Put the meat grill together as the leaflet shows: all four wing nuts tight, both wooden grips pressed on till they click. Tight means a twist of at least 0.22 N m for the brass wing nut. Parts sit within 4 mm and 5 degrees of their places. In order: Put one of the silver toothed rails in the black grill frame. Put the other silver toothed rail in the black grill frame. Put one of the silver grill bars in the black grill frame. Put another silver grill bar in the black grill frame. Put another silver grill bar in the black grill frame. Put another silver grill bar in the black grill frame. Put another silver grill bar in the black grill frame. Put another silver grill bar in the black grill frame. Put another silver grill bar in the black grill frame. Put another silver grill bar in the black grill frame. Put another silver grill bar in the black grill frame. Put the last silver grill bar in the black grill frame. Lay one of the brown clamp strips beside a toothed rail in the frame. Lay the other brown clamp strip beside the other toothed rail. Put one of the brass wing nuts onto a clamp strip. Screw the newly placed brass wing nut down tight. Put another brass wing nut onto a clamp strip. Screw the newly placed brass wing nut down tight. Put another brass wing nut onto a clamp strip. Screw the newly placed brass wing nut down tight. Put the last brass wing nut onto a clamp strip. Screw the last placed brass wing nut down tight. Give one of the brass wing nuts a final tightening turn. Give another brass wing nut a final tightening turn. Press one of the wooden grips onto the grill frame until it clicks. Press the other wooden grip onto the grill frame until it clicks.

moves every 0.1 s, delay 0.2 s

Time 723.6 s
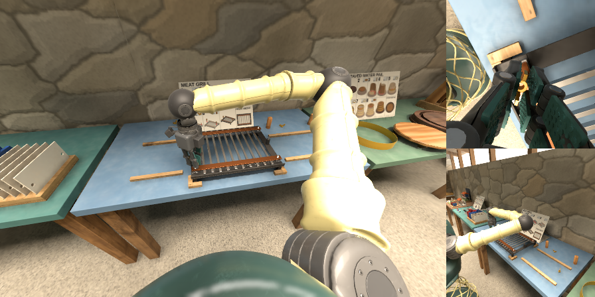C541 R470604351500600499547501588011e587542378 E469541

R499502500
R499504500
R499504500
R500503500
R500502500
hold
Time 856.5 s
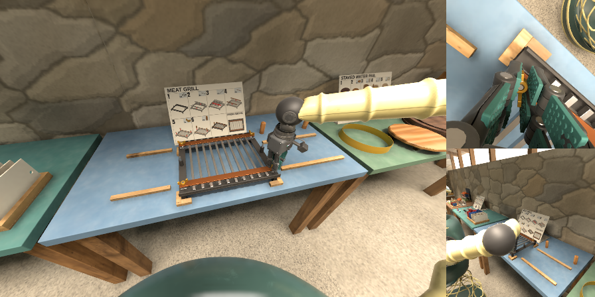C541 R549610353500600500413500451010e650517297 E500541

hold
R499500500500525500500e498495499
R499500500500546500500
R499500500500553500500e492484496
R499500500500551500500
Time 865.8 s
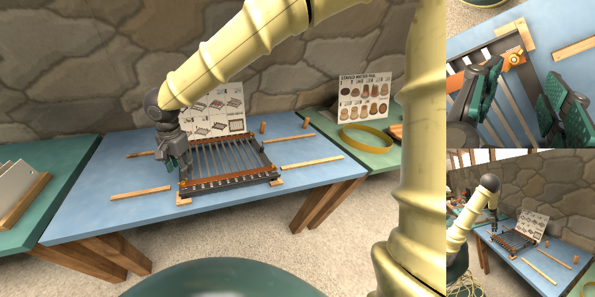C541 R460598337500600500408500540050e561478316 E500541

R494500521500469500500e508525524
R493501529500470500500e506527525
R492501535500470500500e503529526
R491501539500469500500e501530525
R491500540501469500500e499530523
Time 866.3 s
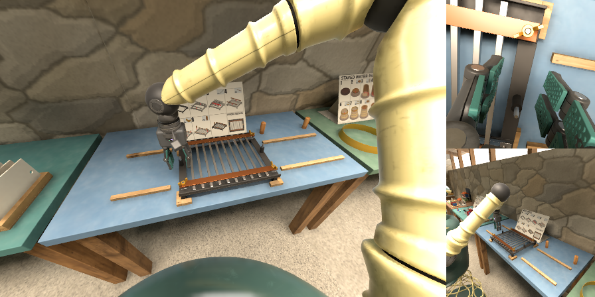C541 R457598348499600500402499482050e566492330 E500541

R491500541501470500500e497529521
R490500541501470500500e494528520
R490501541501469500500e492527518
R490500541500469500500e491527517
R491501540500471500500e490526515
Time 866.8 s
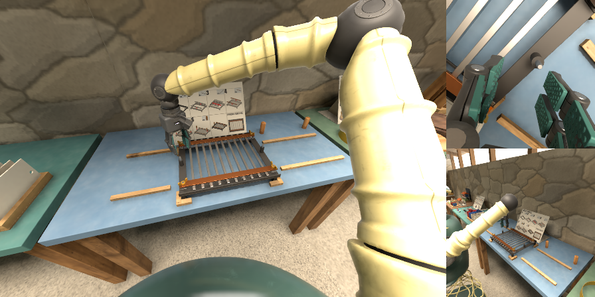C541 R452598372500600499433499426050e564512345 E500541

R491504536501474500500e489523513
R494513523501482500500
R497522511501491500500
R499524503
R499520500e500509504
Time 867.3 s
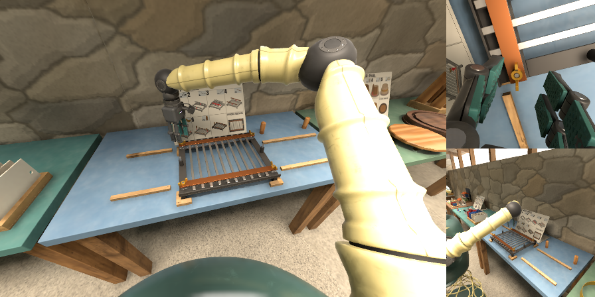C541 R448603390500600499472499404050e559524351 E500541

R499511499501500501500
hold
hold
hold
R500500500500500500460
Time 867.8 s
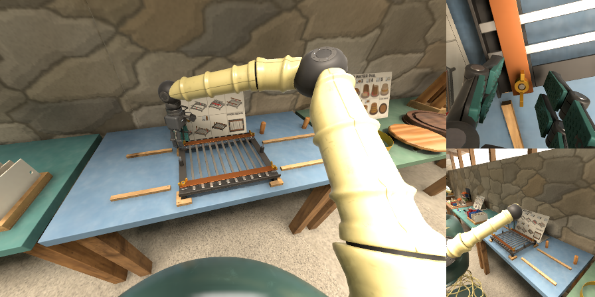C541 R447610391499600500474500404050e559526353 E500541

R500500500500500500460
R500500500500500500460
R500500500500500500469
hold
hold
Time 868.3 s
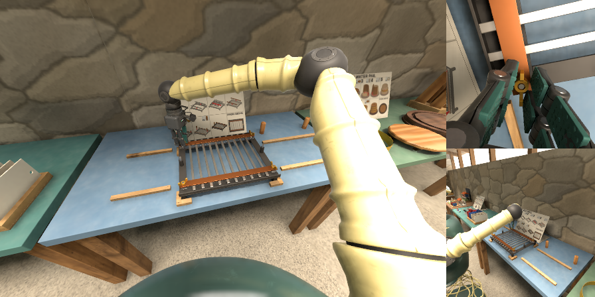C541 R447610390499600500474500404011e560526353 E500541

hold
hold
R500500501500504500500
R500500501500522500500
R500500501500541500500e493485493
R500500501500549500500e492483492
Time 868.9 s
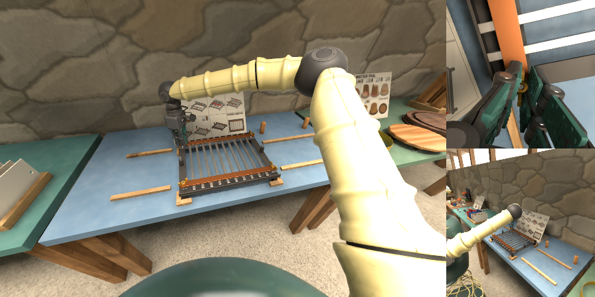C541 R447610390499600500472500404010e559526353 E500541

R500500501500550499500e490481491
R500500501500552499500
R500500501500552499500e487479488
R500500501501552499500
R500500501501551499500e485478487
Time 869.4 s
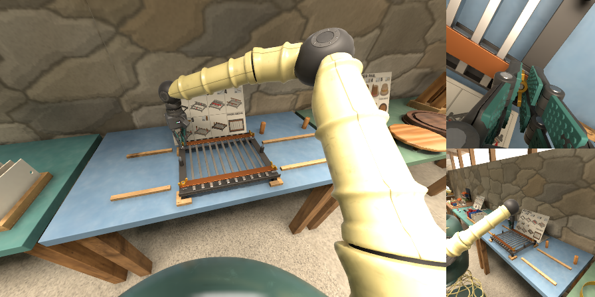C541 R447610391499600499405499469010e554514347 E500541

R500500501500551499500
R500500501500551500500e482478485
R500500501500552500500e481479484
R500500501500551499500e479480483
R499500501500551499500
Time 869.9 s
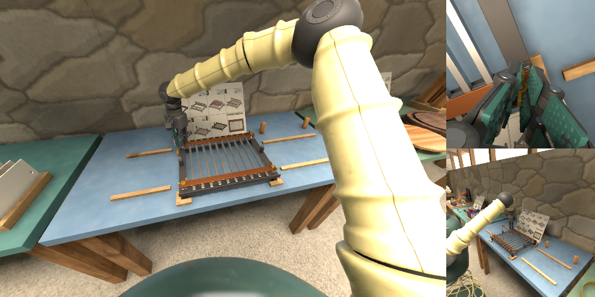C541 R448610391499600500420499560010e545503339 E500541

R499500500501551499500e475480481
R499500500501551499500
R500500501501548499500e474482480
R499500501501530499500
R500500501500514500500
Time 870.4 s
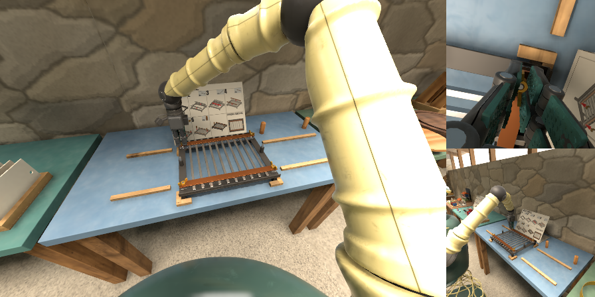C541 R447610391499600500502500600013e533493330 E500541

hold
hold
R500500501500503500531
hold
hold
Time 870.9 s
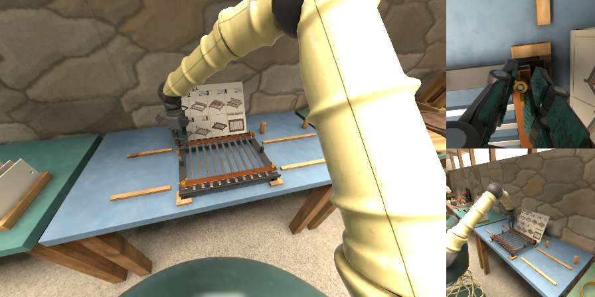C541 R447610391499600500519500598019e532492329 E500541

hold
hold
hold
R500494499
R500482499
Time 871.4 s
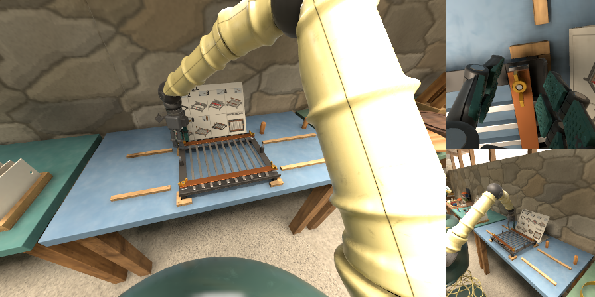C541 R447610391499600500521500598050e531492328 E500541

R507474503500500500504
R520474508e520491495
R533482514500500500500e529494499
R543492518e532498502
R546498520e532500504
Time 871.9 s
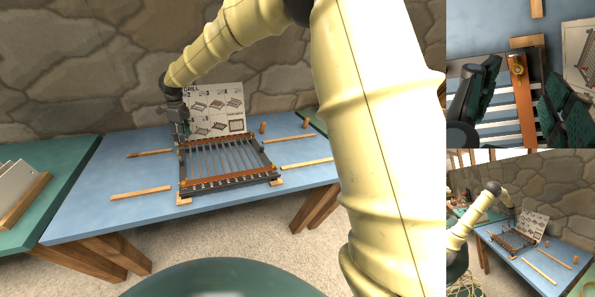C541 R454599393499600500521500598054e540488326 E500541

R547500521e532501504
R547500521e531502504
R547500520e531504503
R546500520e530504502
R547500520e529505502
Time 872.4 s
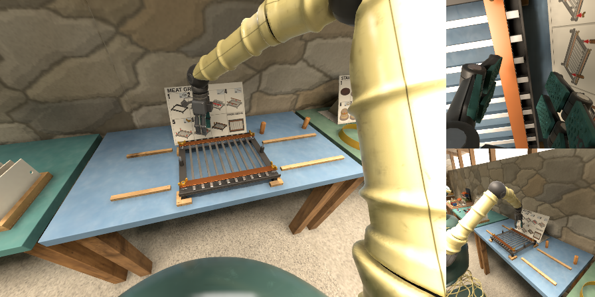C541 R479598405499600500521500598054e558489327 E500541

R547499520e529505502
R546499520e528506502
R546500520e527507502
R546500520e526508501
R547500520e525508501
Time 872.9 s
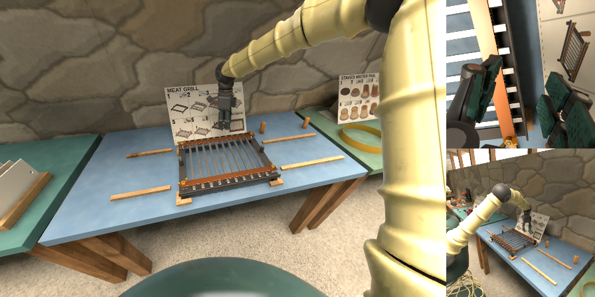C541 R505598416499600500521500598054e574492329 E500541

R547500520e524509501
R547500520e524510502
R547499520e523511502
R546499521e521511502
R546500520e519512502
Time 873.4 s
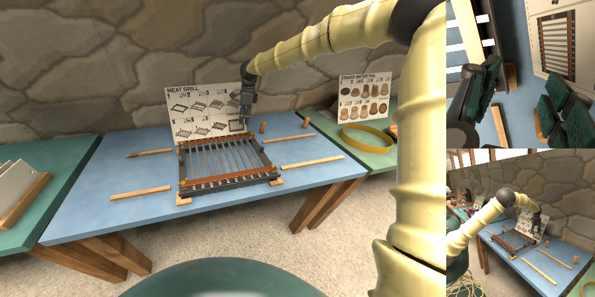C541 R532598427499600500521500598054e588498329 E500541

R544502519e518512503
R539505517e515513504
R527510512e510511504
R512517505e505510505
R502515501
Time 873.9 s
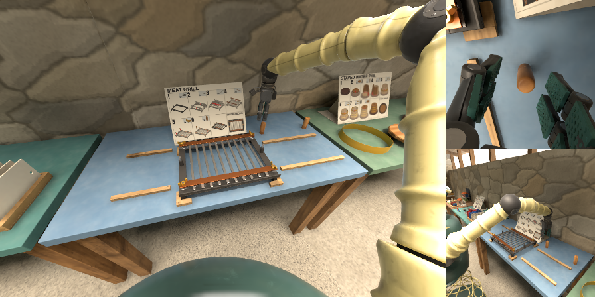C541 R555599438499600500521500598054e597505332 E500541

hold
R500501500
hold
hold
R499509500
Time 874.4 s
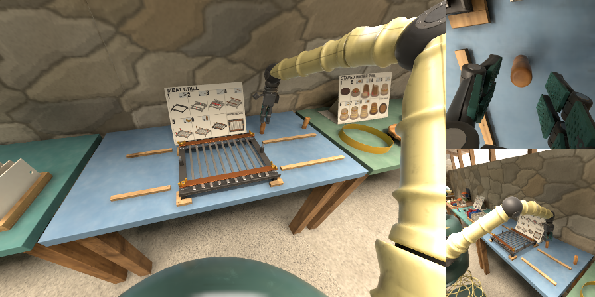C541 R557604439499600501521500598054e598506333 E500541

R499518500
R499525500
R499526500e501511507
R499523500
R500517500
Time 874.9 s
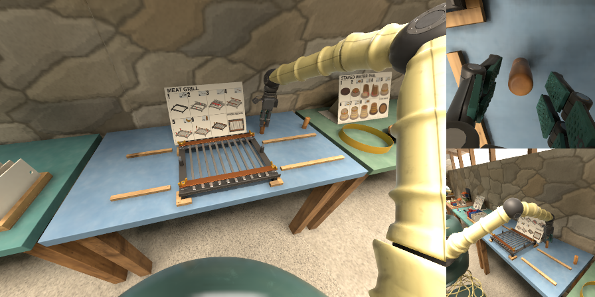C541 R557613439499600500521500598054e597510335 E500541

R499510500
R499506499
R500503499
hold
hold
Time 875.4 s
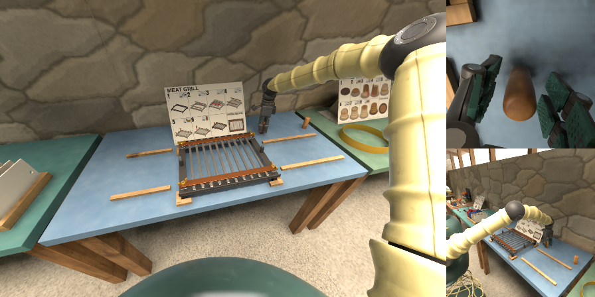C541 R557620439499600501521500598054e597512337 E500541

R500499500500500500460
R499500500500500500460
R499500500500500500460
R500500500500500500467
hold
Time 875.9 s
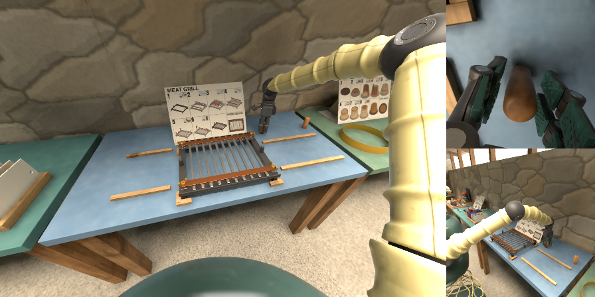C541 R557620439499600501521500598033e597512337 E500541

hold
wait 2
R499487500
R499474499e502490493
R497460497e502485489
R493453495500499500500e499480486
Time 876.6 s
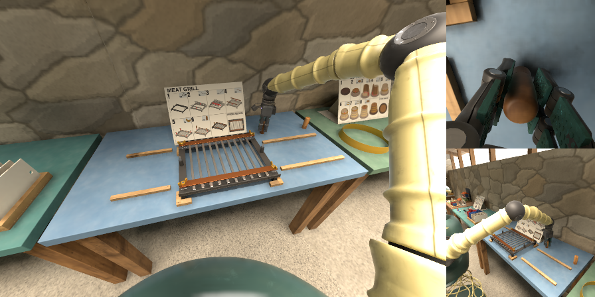C541 R557619439499600501521500598025e597511336 E500541

R484456488500498500500e495477485
R473464481500497499500e493477485
R465477475500496499500
R460489471499495500500
R458497469499495501500e489485491
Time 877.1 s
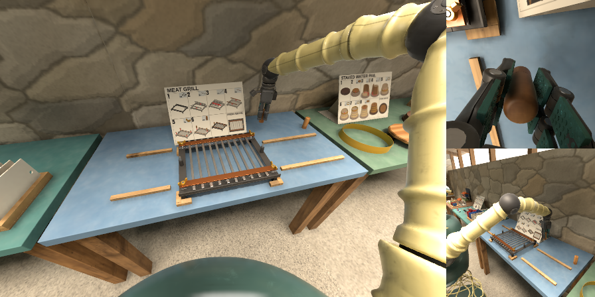C541 R548595432500600502517498598025e595498327 E500541

R458499469499495501500e489487493
R459500469499496500500e487487493
R458500469500495500500e486487494
R458500469500495500500e485488494
R459499469500495501500e483489494
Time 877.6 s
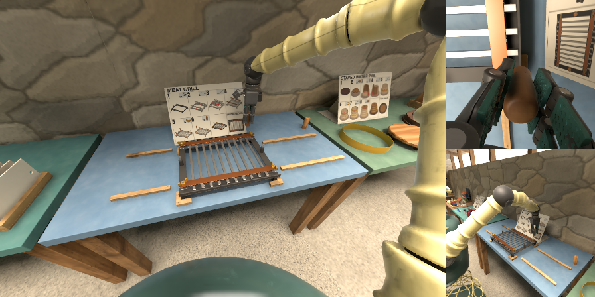C541 R525594415500600501509499600025e587490323 E500541

R458500469499495501500e482490495
R458499470499496501500e481491496
R458499470500496500500e480491496
R459500469500495500500
R459500469499495501500
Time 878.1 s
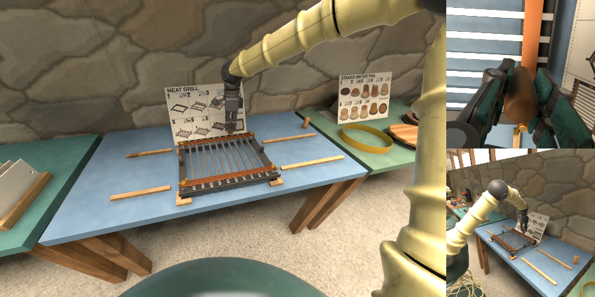C541 R502594398500600501499499600025e576483319 E500541

R459500469499495501500e478493496
R459499470500495500500e477494497
R458499469500495500500e476494496
R459500469500496501500e475495496
R459500470500496501500e474495496
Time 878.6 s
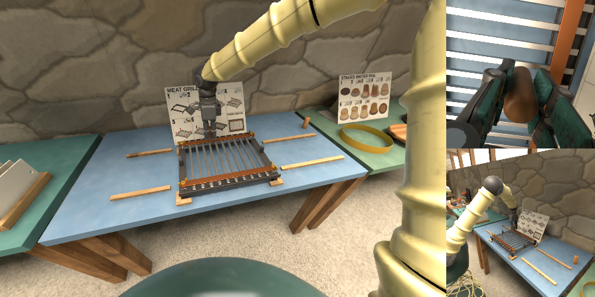C541 R479594381500600501490499599025e562479317 E500541

R459499470499495500500e473496496
R461500471499495500500e474497496
R469500477500496501500e480498497
R479499484500498501500e487499498
R490500492
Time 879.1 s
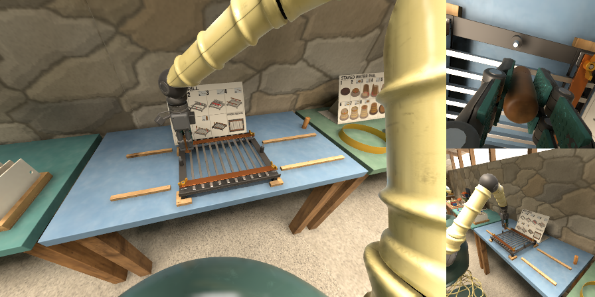C541 R457595364500600500481500598025e548476314 E500541

hold
R499500500500499500500
hold
R500500500500500500500
R500502500
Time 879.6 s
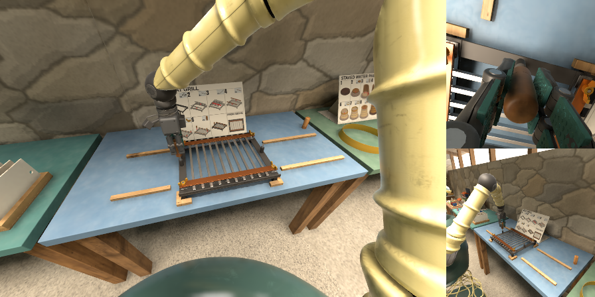C541 R453595361500600500479500598025e546476314 E500541

R500504500
R500506500
R500506500
R500507500
R500507499
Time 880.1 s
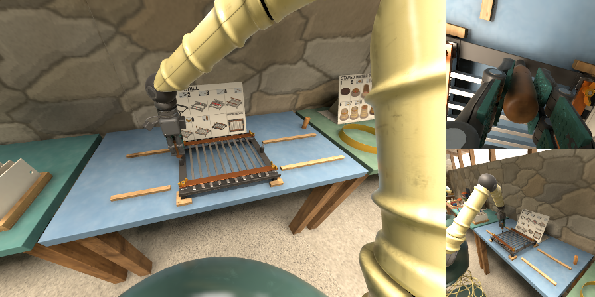C541 R453597361500600500480500598025e545477315 E500541

R500505500
R500503500
hold
hold
hold
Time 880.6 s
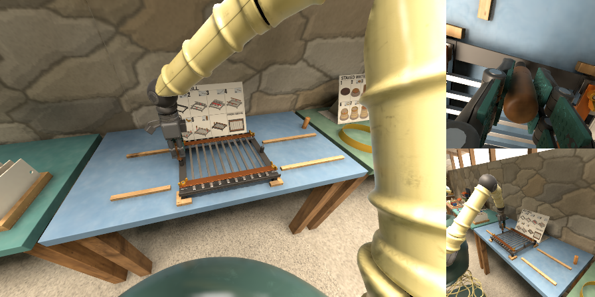C541 R453600361500600500479500598025e544478315 E500541

R500503500
R500507500
R500509500e499504505
R500508500
R500509500
R500512500
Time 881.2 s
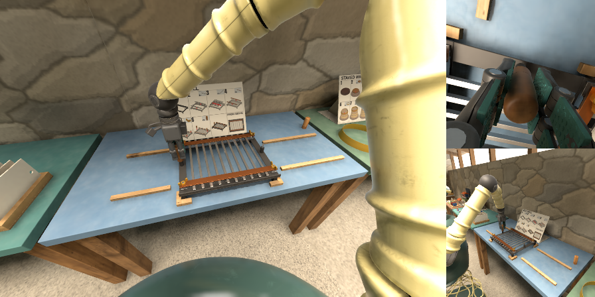C541 R453602361500600500480500598025e544479317 E500541

R500512500
hold
hold
hold
R500504500
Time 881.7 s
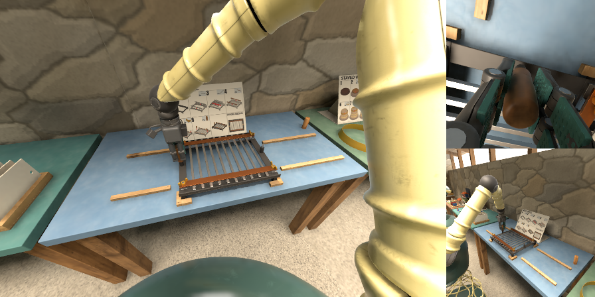C541 R453604361499600500479499598026e543479317 E500541

R500501500
R500499500
R500497500
R500496500
hold
hold
